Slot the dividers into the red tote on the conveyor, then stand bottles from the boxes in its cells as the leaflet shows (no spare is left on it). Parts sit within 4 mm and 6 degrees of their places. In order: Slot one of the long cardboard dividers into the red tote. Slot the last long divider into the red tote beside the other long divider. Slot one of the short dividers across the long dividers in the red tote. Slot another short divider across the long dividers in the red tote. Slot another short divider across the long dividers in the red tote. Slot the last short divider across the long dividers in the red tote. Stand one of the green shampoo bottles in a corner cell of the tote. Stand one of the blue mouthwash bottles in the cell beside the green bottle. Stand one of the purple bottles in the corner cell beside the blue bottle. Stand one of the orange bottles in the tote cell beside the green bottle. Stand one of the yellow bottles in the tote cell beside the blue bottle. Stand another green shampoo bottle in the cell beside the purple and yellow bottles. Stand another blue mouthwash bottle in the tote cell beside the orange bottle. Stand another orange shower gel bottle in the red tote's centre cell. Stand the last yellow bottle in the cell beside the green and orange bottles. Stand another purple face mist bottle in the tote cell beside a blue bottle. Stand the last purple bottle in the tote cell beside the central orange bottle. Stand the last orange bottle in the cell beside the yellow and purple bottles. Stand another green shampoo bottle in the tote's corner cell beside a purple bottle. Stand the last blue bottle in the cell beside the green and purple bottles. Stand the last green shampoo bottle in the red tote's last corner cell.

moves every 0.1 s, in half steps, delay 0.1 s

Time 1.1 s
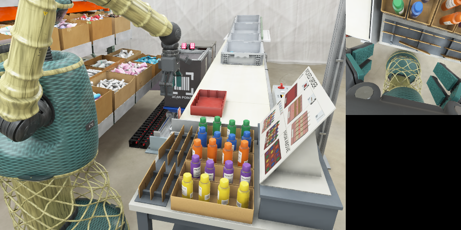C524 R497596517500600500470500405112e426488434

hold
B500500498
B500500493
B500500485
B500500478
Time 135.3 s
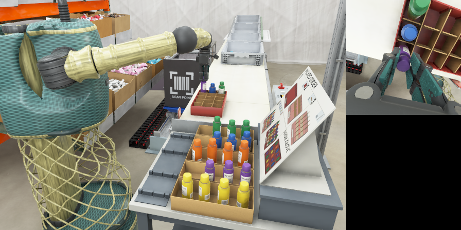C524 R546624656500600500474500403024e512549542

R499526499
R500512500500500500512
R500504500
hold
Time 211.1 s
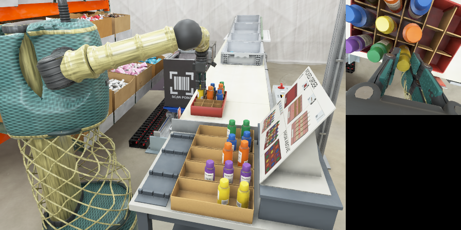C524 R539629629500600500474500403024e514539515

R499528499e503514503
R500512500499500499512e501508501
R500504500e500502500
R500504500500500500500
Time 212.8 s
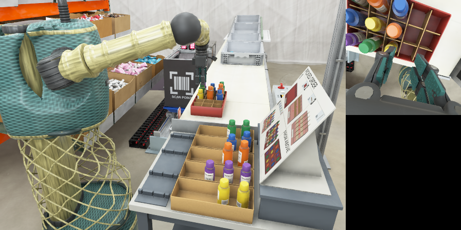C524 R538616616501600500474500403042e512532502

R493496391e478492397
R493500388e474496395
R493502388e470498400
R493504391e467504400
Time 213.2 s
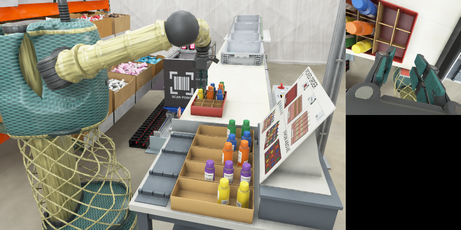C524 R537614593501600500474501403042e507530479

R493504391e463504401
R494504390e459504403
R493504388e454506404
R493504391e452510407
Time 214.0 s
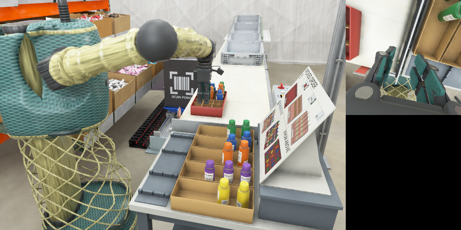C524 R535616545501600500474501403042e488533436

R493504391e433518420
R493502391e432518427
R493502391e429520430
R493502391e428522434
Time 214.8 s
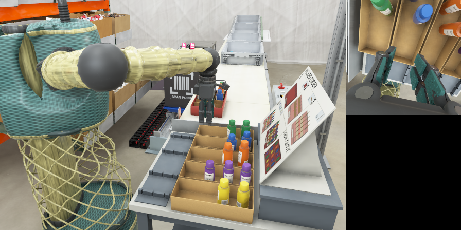C524 R532617497500600501474501403042e458542404

R491504393e426528455
R491504393e428528459
R494506393e429526463
R494506395e435528469
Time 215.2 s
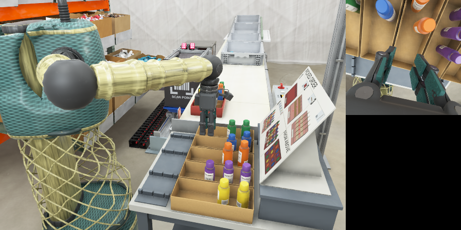C524 R531618473500600501474501403042e441548393

R493506400e439526473
R493506411e452526480
R496506425e459518485
R498506442e469512489
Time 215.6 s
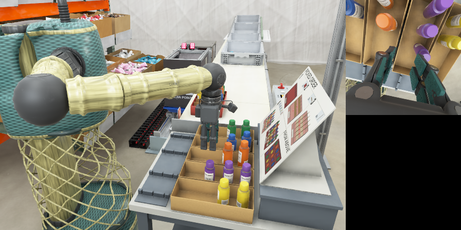C524 R530620451500600501474501403042e428554387

R498506456
R497506472
R497506483
R499502493
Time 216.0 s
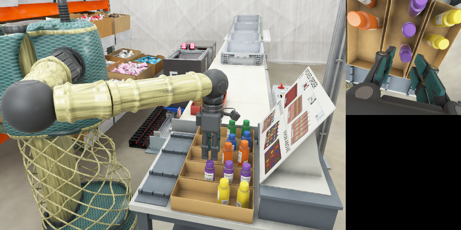C524 R530622441500600500474500403042e423557385

hold
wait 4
R500498503
hold
hold
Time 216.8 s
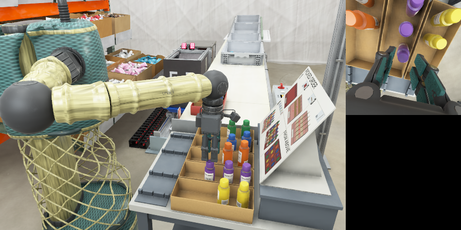C524 R529622440500600500474500403042e422557385

hold
R500510503
R500520503
R499532501
R500538500
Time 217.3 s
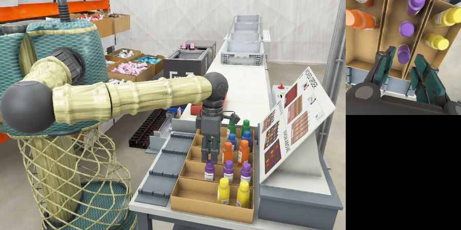C524 R529624440500600500474500403042e423557385

R500532500
R500522503
hold
R499502501
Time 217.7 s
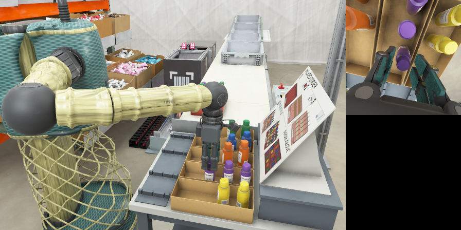C524 R530631440500600500474500403042e423558385

R500498500500500500460
R499500501500500500460
R499500501500500500463
hold
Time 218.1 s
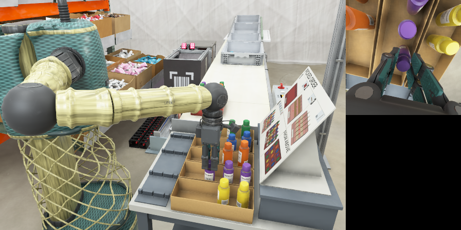C524 R530632440500600500474500403028e423558385

hold
hold
R500482500
R501462501
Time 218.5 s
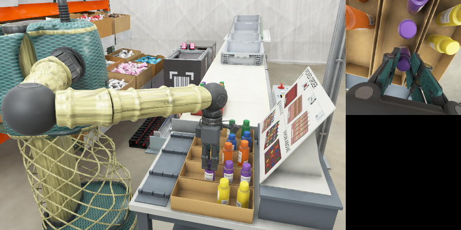C524 R529631440500600500474500403024e423558385

R500434503
R500416506
R503416517e506486503
R507430533
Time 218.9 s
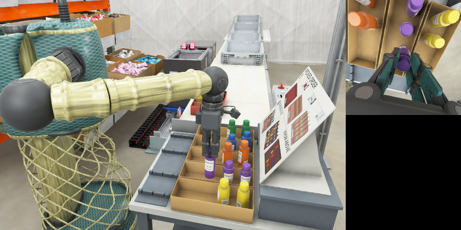C524 R529619440500600500474500403024e422556385

R513448561
R519458586
R522472603
R523484610e568466531
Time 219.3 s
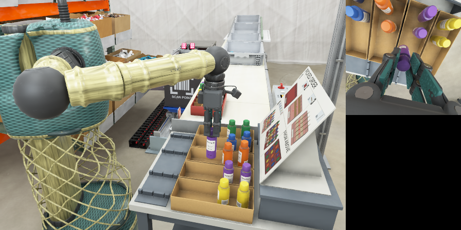C524 R532606455500600500474500403024e430550389

R523492610e574470537
R523498607e574472539
R523502607e577474545
R523502610e575470549
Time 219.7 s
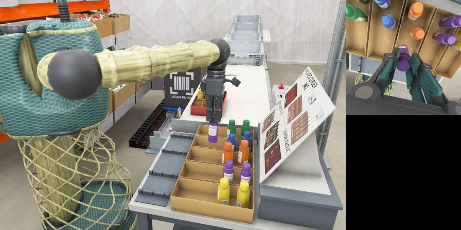C524 R537605478500600499474499404024e446542397

R524500612e577472553
R523500610e575474558
R523504610e574480559
R523504610e574482565
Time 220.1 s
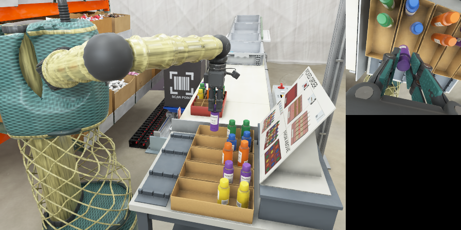C524 R541606502500600499474499403024e463536409

R524502609e571478570
R523500610e568480573
R523502610e567488575
R524502609e565490579
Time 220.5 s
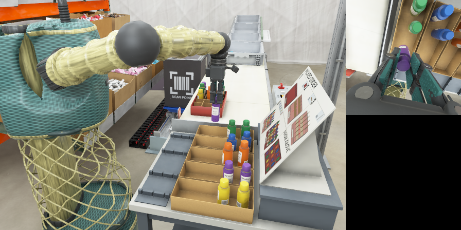C524 R546606526500600500474499403024e478532425

R524502609e563492582
R522502609e558490586
R522504609e554494587
R524504609e553498592
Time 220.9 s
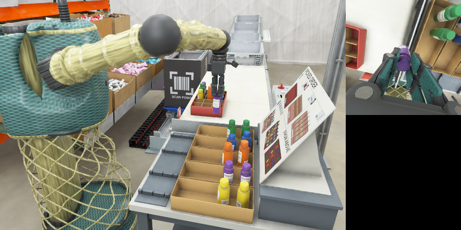C524 R550607550499600499474499403024e492529444

R524504609e548500590
R523506607e544502592
R522506609e540502596
R523506607e537508596
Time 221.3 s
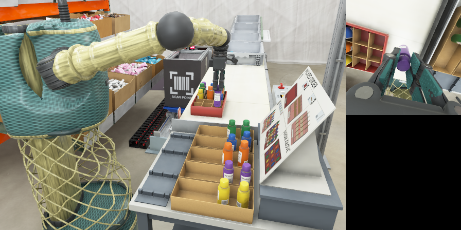C524 R555609573499600500474499403024e502529464

R523508605e534514596
R522512600e529514593
R520512590e522510586
R517512576e516512572
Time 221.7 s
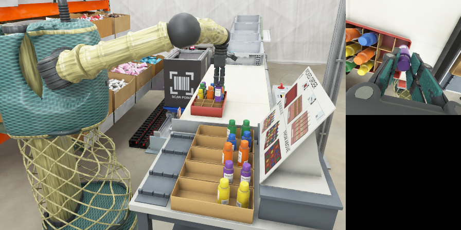C524 R559611596499600500474499403024e510532486

R514512557e511514554
R510514541e509512540
R507512524e506510523
R503510514
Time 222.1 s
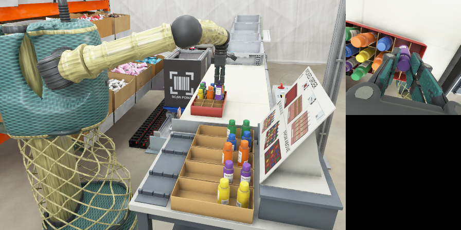C524 R562614608500600500474500403024e512534499

R501506504
hold
R500500500
hold
R500502500
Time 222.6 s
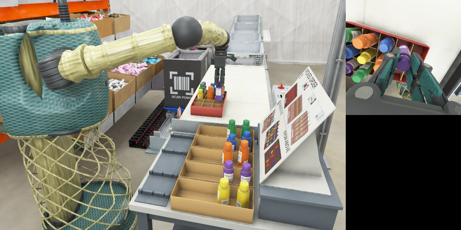C524 R562615609500600500474500403024e513535501

R500512500
R500526500
R500546500e506524500
R500558500e507530501
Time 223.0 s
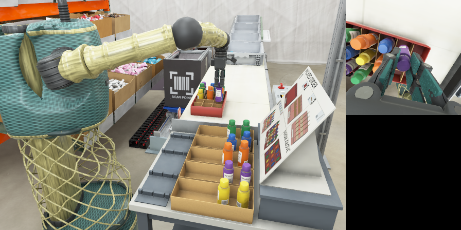C524 R562618609500600500474500403024e513537502

R499556499e507530501
R500544500e506524503
R499526501
R499512501500500500512
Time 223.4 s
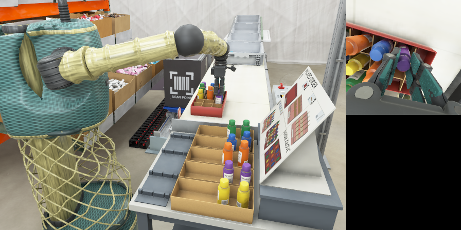C524 R562630609500600500474500403024e514543502

hold
R500504500
R500502500
hold
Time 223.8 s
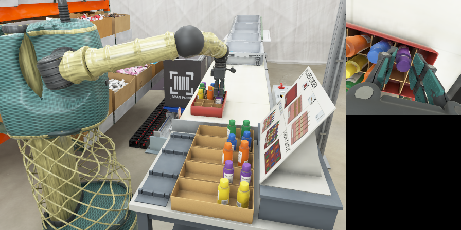C524 R562631609500600500474500403036e515543502

hold
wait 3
R499500499
hold
hold
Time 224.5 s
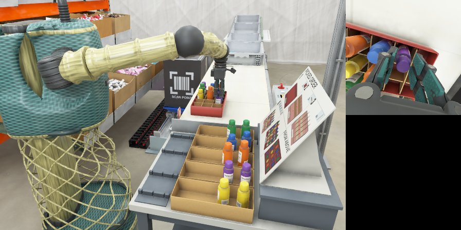C524 R562631609500600500474500403036e515543502

hold
R500482500
R500462500
R499446496e493474490
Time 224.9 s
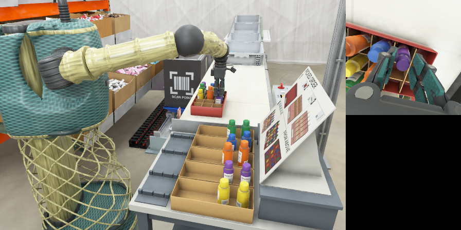C524 R562629609500600500474500403036e514543502

R499440487500500500506e491474480
R496446462e489472458
R493456434e484472436
R488468410e480478415
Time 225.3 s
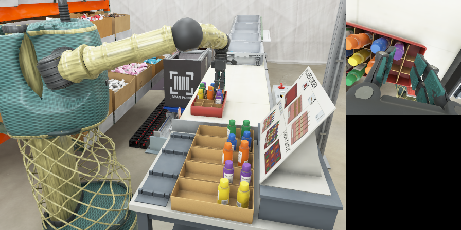C524 R561617603500600500474500403042e513537497

R486478395e476484403
R487486388e471488398
R487494388e467492400
R487498388e463496401
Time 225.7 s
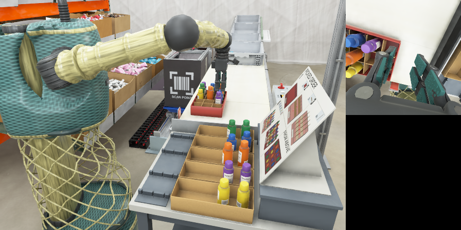C524 R559613583500600500474500403042e508532477

R487500388e461500405
R487502388e457504407
R487504388e454506410
R485506387e452506412
